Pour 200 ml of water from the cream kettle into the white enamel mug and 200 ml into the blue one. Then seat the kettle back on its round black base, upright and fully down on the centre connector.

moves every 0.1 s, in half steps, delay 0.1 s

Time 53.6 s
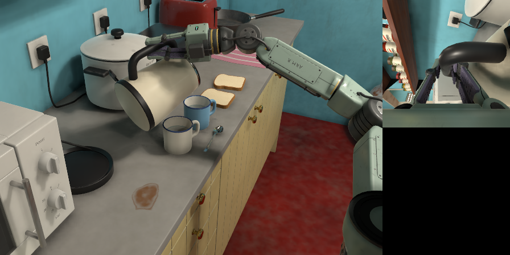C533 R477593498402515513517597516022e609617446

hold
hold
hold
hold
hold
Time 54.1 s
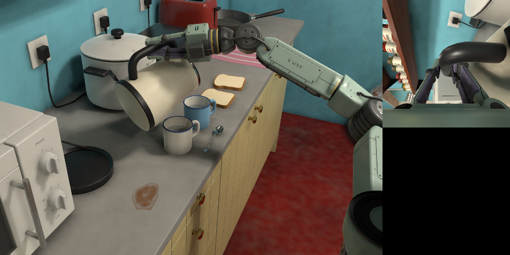C533 R477593498402515513517597516022e609617446

hold
hold
hold
hold
R498492493503498500500
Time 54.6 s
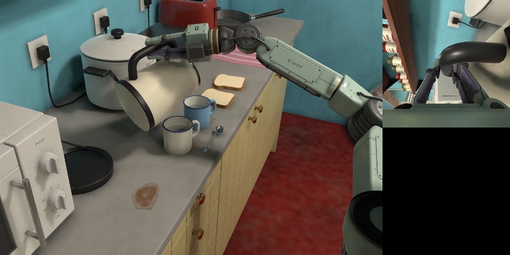C533 R477593498402515513517597516022e609617446

R494490489506496497500
R488486486507494493500
R487486485508494491500
R484486479511492491500
R479486472514488491500
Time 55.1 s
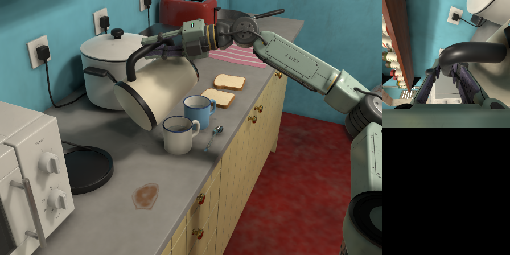C533 R475592495403521510522595522022e606614446

R473484464514482488500
R472486460517478488500
R472490454517474488500
R474496454518474490500
R477500454518474490500
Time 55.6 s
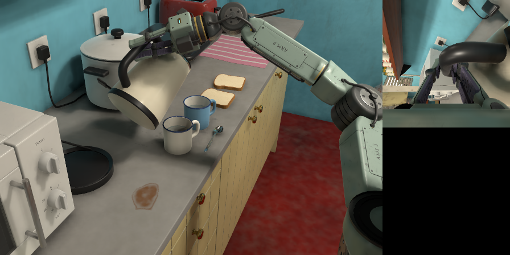C533 R468590486405532497528587540022e596610447

R479504455521474489500
R482506455520474491500
R482508452521474492500
R486512454521474492500
R490514455524474492500
